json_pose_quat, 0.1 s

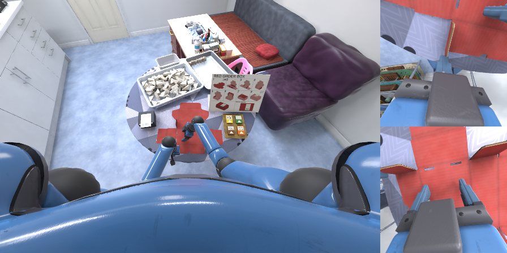R 481 48 31, 1 42 -91, 100 -2 0, 74. L 335 112 33, 0 0 -100, -3 -100 0, 0. Base. Head 0 62. Camera 94 0 897, 47 0 -88, 0 -100 0
{"right": {"position": [0.481, 0.048, 0.031], "rotation": [0.151, -0.698, -0.682, -0.155], "gripper": 0.074}, "left": {"position": [0.335, 0.112, 0.033], "rotation": [0.000, 1.000, -0.013, -0.001], "gripper": 0.000}, "base": [0.000, 0.000, 0.000], "head": [-0.001, 1.082]}

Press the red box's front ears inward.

{"right": {"position": [0.480, 0.047, 0.021], "rotation": [0.150, -0.699, -0.682, -0.156]}, "left": {"position": [0.339, 0.111, 0.032]}}
